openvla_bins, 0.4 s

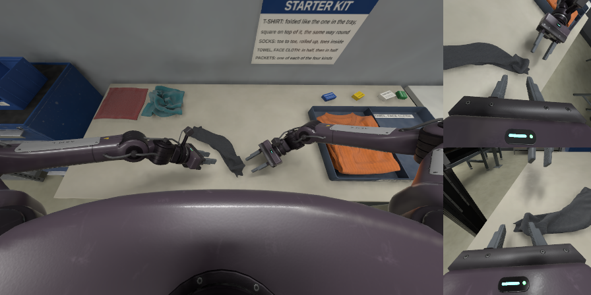R 134 77 669, -79 52 32, -38 -83 41, 49. L -48 43 611, 67 14 73, 58 51 -63, 40. Base. Head 0 63. Camera 713, 0 -45 -89

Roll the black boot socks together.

106 135 135 132 124 125 133 128 128 128 128 128 128 94 128 128 128 128 128
